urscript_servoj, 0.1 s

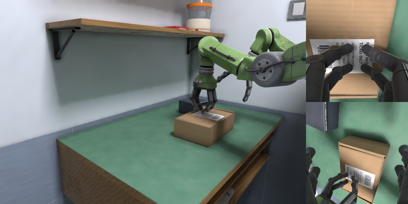R joints 0 -34 59 100 147 120 -46, 473 -164 176, 44 14 -89, -88 -11 -46, 126, tips 18 -74 147, 18 74 147, -18 74 146, -18 -74 146. L joints -25 6 51 49 131 132 -22, 527 -3 105, 3 0 -100, 100 3 3, 13, tips 18 14 147, 18 -15 147, -18 -14 147, -18 15 147. Torso joints 698. Base. Camera 97 794 366, 65 -72 -26, -74 -67 1
servoj([-0.0014, -0.6001, 1.0233, 1.7456, 2.5595, 2.1014, -0.8100]) # right
rq_move(0) # right
set_thumb([0.018, -0.074, 0.147]) # right
set_index([0.018, 0.074, 0.147]) # right
set_middle([-0.018, 0.074, 0.146]) # right
set_ring([-0.018, -0.074, 0.146]) # right
servoj([-0.4293, 0.1026, 0.8929, 0.8611, 2.2815, 2.3059, -0.3865]) # left
rq_move(229) # left
set_thumb([0.018, 0.014, 0.147]) # left
set_index([0.018, -0.015, 0.147]) # left
set_middle([-0.018, -0.014, 0.147]) # left
set_ring([-0.018, 0.015, 0.147]) # left
set_torso([0.698])
set_base([0.000, 0.000, 0.0000])

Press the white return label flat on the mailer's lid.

servoj([-0.0013, -0.5984, 1.0225, 1.7435, 2.5598, 2.1005, -0.8096]) # right
set_thumb([0.018, -0.075, 0.146]) # right
set_index([0.018, 0.074, 0.146]) # right
servoj([-0.4291, 0.1111, 0.8533, 0.8657, 2.3073, 2.2644, -0.3595]) # left
set_thumb([0.018, 0.015, 0.147]) # left
set_middle([-0.018, -0.015, 0.147]) # left
